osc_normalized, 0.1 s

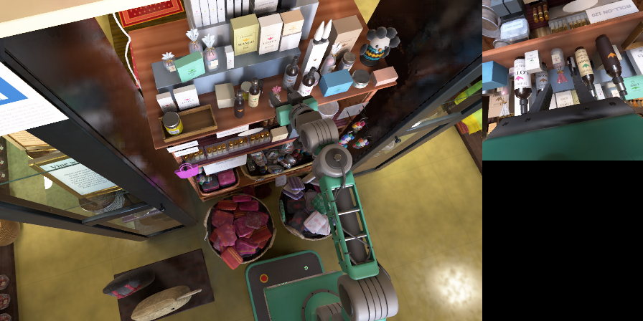R 751 17 117, 80 6 -59, -8 100 0, 50. Camera 310 253 950, 29 -8 -95, -22 -97 1

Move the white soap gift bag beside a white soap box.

[-0.003, 0.002, -0.006, 0.000, 0.000, 0.000, 0.09]
